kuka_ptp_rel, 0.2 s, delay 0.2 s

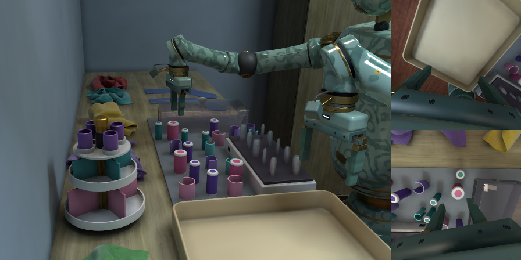R joints 82 30 -51 66 113 -137 61, 630 -276 904, 0 0 -100, 28 -96 0, 51. L joints 82 73 -51 120 151 -143 123, 415 364 993, 0 1 -100, 35 -94 -1, 110. Torso joints 241. Base. Camera 797 1010 1331, -17 -92 -36, -99 16 4

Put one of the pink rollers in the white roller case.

R: PTP_REL {A1 -0.27, A2 -0.48, A3 0.39, A4 -1.11, A5 -1.42, A6 0.86, A7 -1.42}
L: PTP_REL {A1 -0.03, A2 0.10, A3 0.06, A4 0.09, A5 0.01, A6 0.06, A7 -0.05}
